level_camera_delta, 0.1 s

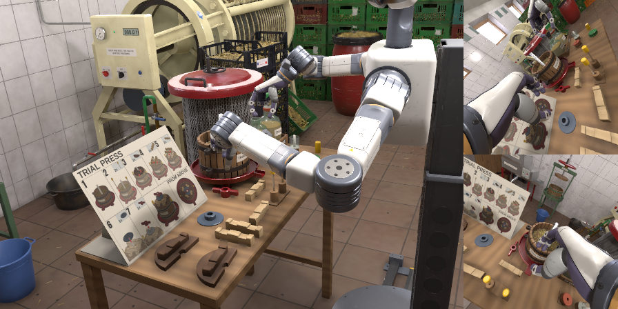R 76 470 1496, -17 95 -25, -92 -7 39, 40, tips 15 18 125, 24 73 126, 6 73 125, -10 40 66, -22 39 60. L -48 526 1234, -15 94 31, -1 32 -95, 40, tips 15 -18 125, 24 -73 126, 6 -74 125, -10 -40 66, -21 -39 60. Base. Camera 1530, -2 38 92, 100 7 0

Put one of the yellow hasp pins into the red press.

R526524470520481500490t500509499i499495499m500495499r500500498l501500498 L500500500500500500488t500489498i499506499m500506499r500500498l500500498 B500500500
